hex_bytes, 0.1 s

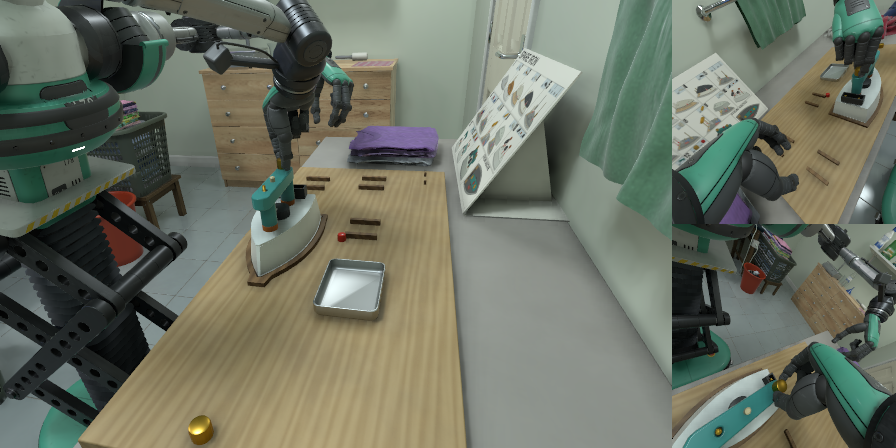R -97 209 613, -2 100 2, -36 -3 93, 6, tips 14 32 124, 15 61 125, 6 45 63, -10 43 56, -22 41 51. L -32 208 871, -17 96 -20, -75 0 67, 36, tips 15 -21 125, 24 -73 126, 7 -72 126, -10 -40 66, -21 -39 59. Base. Camera 364, -2 48 88, 100 4 0

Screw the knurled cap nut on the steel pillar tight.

80680E7FF8007EAAB3FFF8008008008008008008008008008008008008008008008008008008008008009F0800800800800800800800800800800800800800800800800800800
